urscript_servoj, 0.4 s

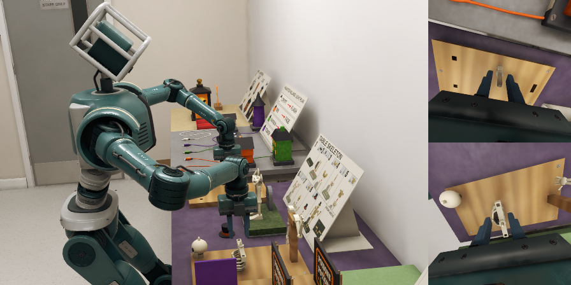R joints 72 60 -88 115 -104 81 -35, 400 -253 102, 1 0 -100, 100 0 1, 36. L joints 91 59 -116 103 -95 66 -45, 432 304 74, 0 0 -100, 100 0 0, 30. Torso joints 382. Base. Camera 250 -1497 775, 7 95 -30, 99 -9 -5
servoj([1.2631, 1.0468, -1.5339, 2.0024, -1.8121, 1.4212, -0.6046]) # right
rq_move(172) # right
servoj([1.5946, 1.0286, -2.0174, 1.8056, -1.6635, 1.1512, -0.7818]) # left
rq_move(185) # left
set_torso([0.382])
set_base([0.000, 0.000, 0.0000])

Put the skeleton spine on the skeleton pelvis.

rq_move(255) # left
